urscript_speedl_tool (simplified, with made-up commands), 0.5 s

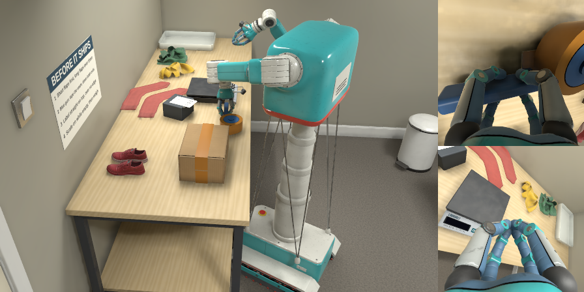R 92 700 2002, -74 63 23, 30 -1 96, 2, tips 0 -8 124, 6 0 124, 0 7 125, -6 0 124. L 49 970 1734, 5 95 -31, 66 -27 -71, 27, tips 0 19 123, 19 0 122, 0 -22 122, -22 0 122. Base. Camera 997, 1 56 83, 100 -1 0

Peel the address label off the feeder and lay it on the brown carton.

right: speedl(in_tool([0.000, 0.000, 0.000, 0.00, 0.00, 0.00]), a=5)
right: rq_move(255)
right: set_thumb([0.000, 0.000, 0.000])
right: set_index([0.000, 0.000, 0.000])
right: set_middle([0.000, 0.000, 0.000])
right: set_ring([0.000, 0.000, 0.000])
left: speedl(in_tool([0.000, 0.000, 0.000, 0.00, 0.00, 0.00]), a=5)
left: rq_move(162)
left: set_thumb([0.000, 0.055, 0.015])
left: set_index([0.070, 0.002, 0.027])
left: set_middle([0.002, -0.069, 0.025])
left: set_ring([-0.070, 0.002, 0.028])
set_base([0.000, 0.000, 0.000])
